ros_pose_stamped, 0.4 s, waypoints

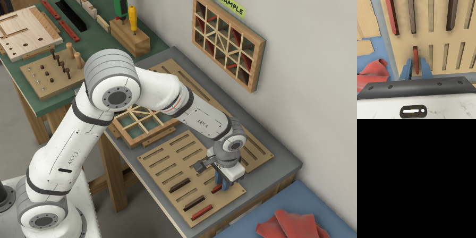R 541 -24 19, -1 0 -100, -27 96 0, 20. Camera 195 -602 1049, 23 62 -75, 94 -34 0
pose: {position: {x: 0.5406, y: -0.0239, z: 0.0192}, orientation: {x: 0.136, y: -0.991, z: 0.000, w: 0.003}}
gripper: {position: 0.0199}

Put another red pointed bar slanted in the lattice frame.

pose: {position: {x: 0.5410, y: -0.0232, z: 0.0143}, orientation: {x: 0.136, y: -0.991, z: 0.000, w: 0.003}}
gripper: {position: 0.0000}
